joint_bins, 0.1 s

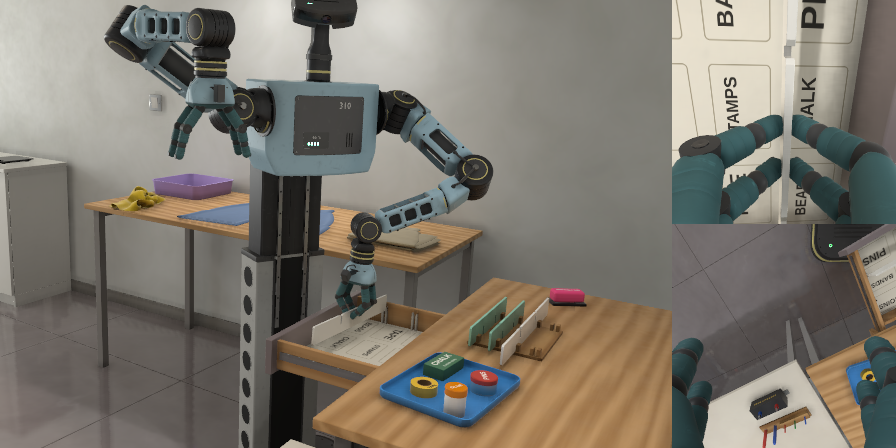R joints 15 125 -5 112 -54 89 105, 357 -405 1253, 0 0 -100, 0 100 0, 112, tips 19 -66 131, 19 66 131, -19 66 131, -19 -66 131. L joints 59 25 -121 117 -139 65 -41, 205 41 815, -3 -8 -100, -87 -49 6, 0, tips 19 9 129, 19 -7 128, -19 -7 129, -19 8 129. Torso joints 819. Base. Camera 1585 -885 1411, -83 52 -22, 52 85 5

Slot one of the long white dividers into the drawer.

128 128 128 128 128 128 128 255 128 128 128 128 128 128 128 128 128 128 128 128 125 124 128 120 129 127 127 0 128 128 128 128 128 128 128 128 128 128 128 128 128 128 128 128
